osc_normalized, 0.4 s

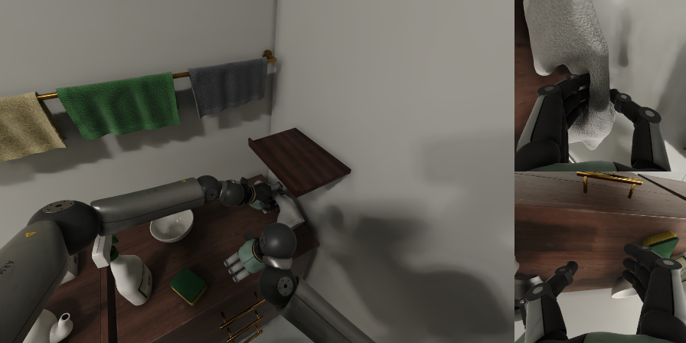R 429 -17 89, 30 30 -90, -54 84 10, 69, tips 0 -44 145, 23 43 146, 0 43 146, -23 43 147. L 639 -159 112, 37 -71 -60, 21 -57 80, 22, tips 0 20 144, 23 -20 146, 0 -19 146, -23 -19 146. Base. Head -8 42. Camera 138 -12 706, 73 -10 -67, -14 -99 0

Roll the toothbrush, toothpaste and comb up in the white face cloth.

[0.000, 0.000, 0.000, 0.000, 0.000, 0.000, -0.10, 0.000, 0.000, 0.000, 0.000, 0.000, 0.000, 0.000, 0.000, 0.000, 0.000, 0.000, 0.000, 0.000, 0.000, 0.000, 0.000, 0.000, 0.000, 0.89, 0.000, 0.000, 0.000, 0.000, 0.000, 0.000, 0.000, 0.000, 0.000, 0.000, 0.000, 0.000, 0.000, 0.000, 0.000, 0.000, 0.000]
